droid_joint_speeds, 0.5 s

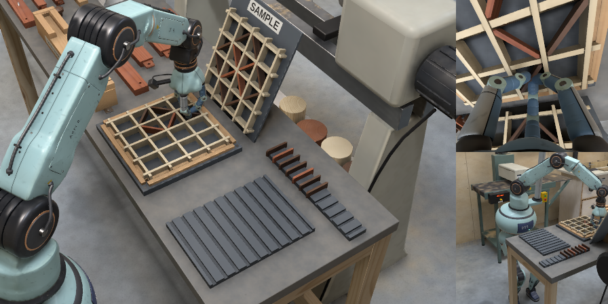R joints -30 41 78 -7 55 -11, 497 288 40, 0 -3 -100, 72 70 -2, 1, tips 0 -11 146, 5 5 145, -5 5 145. Torso joints 244. Base. Camera -65 -781 1092, 38 59 -71, 84 -55 -1

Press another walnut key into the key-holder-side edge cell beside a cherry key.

[0.00, 0.00, 0.00, 0.00, 0.00, 0.00, 0.92, 0.000, -0.069, 0.037, 0.065, 0.043, 0.053, -0.064, 0.041, 0.050, 0.000, 0.000, 0.000, 0.000]
